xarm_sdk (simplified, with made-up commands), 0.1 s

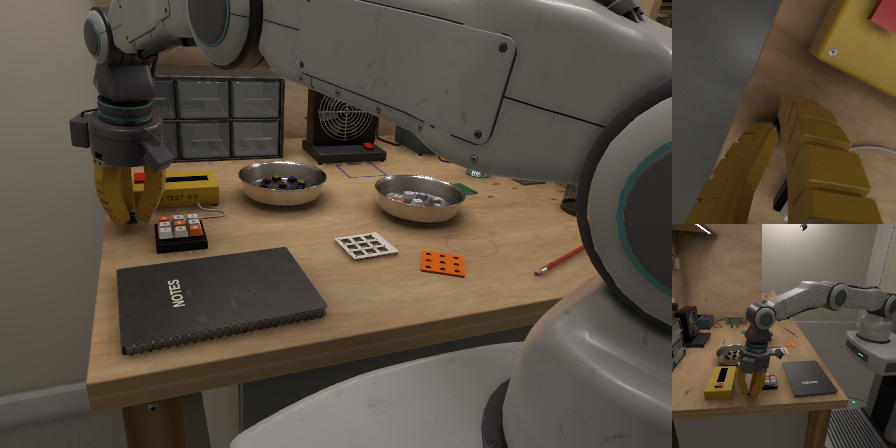R 636 262 19, 13 6 -99, 65 -76 4, 10. Camera -53 231 316, 84 -35 -42, -35 -93 7
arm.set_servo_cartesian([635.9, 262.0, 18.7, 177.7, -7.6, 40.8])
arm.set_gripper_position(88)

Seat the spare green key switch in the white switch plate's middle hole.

arm.set_servo_cartesian([627.8, 245.3, 46.0, 177.7, -7.0, 40.8])
arm.set_gripper_position(64)
